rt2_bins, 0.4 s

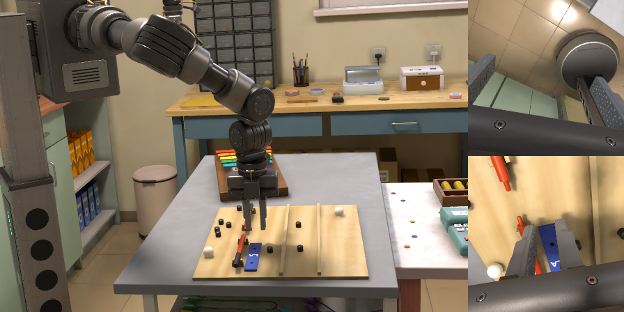R 275 -623 855, 0 0 -100, 83 -56 0, 22. L 498 308 1155, 0 0 -100, -34 -94 0, 110. Base. Camera -386 -1871 1413, 43 86 -27, 89 -46 -7

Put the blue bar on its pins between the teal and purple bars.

0 129 130 118 128 128 128 254 128 128 128 128 128 128 0 128 128 128
